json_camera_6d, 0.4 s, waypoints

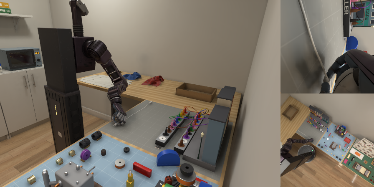R -130 169 918, -38 88 -29, 85 20 -48, 1, tips 15 30 90, 16 50 91, 5 37 54, -8 33 49, -18 34 44. Base. Camera 490, 3 -94 -35
{"arm": {"position": [-0.130, 0.169, 0.918], "rotation": [0.366, 0.427, 0.827, 0.852, 0.204, -0.483], "gripper": 0.001, "thumb": [0.015, 0.030, 0.090], "index": [0.016, 0.050, 0.091], "middle": [0.005, 0.037, 0.054], "ring": [-0.008, 0.033, 0.049], "little": [-0.018, 0.034, 0.044]}, "base": [0.000, 0.000, 0.000]}

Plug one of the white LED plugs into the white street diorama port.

{"arm": {"position": [-0.131, 0.160, 0.915], "rotation": [0.366, 0.428, 0.827, 0.851, 0.205, -0.483], "gripper": 0.000, "thumb": [0.015, 0.033, 0.088], "index": [0.016, 0.047, 0.090], "middle": [0.005, 0.038, 0.053], "ring": [-0.008, 0.034, 0.048], "little": [-0.018, 0.034, 0.043]}, "base": [0.000, 0.000, 0.000]}
